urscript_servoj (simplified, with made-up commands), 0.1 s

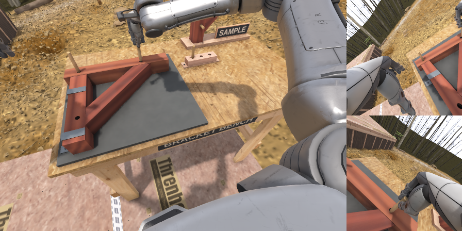R joints 96 57 -93 103 56 -56 78, 766 -144 169, 15 2 -99, 98 9 15, 5, tips 16 37 133, 25 57 136, 6 60 135, -11 53 131. L joints 71 67 -40 126 70 -97 68, 612 236 257, 0 0 -100, -100 0 0, 104, tips 9 10 133, 25 -112 135, 7 -113 135, -11 -113 131. Torso joints 678. Base. Head -23 52. Camera 126 -30 482, 57 -25 -79, -40 -92 0
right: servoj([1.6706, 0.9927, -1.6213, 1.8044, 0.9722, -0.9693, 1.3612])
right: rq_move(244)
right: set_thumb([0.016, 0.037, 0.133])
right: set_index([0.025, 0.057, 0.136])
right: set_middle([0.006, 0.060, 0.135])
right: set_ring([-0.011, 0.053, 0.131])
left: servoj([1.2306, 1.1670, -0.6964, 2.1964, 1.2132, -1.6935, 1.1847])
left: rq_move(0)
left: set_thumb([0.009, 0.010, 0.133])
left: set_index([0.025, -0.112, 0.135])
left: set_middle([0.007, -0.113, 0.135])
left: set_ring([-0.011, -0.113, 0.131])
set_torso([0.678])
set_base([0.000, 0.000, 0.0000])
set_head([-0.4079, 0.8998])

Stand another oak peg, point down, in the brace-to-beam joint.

right: rq_move(255)
right: set_thumb([0.015, 0.049, 0.130])
right: set_index([0.023, 0.049, 0.133])
right: set_middle([0.007, 0.056, 0.134])
set_head([-0.4067, 0.8996])
